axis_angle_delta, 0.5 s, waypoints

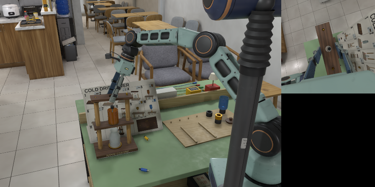R 405 570 310, -15 41 -90, 94 35 0, 55. Base. Camera -659 359 805, 91 6 -41, 6 -100 -2

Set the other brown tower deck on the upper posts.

position: 0.0 0.0 -1.4; rotation: -0.98 -0.21 0.07 0.3; gripper: 4.5
base: 0.0 0.0 0.0
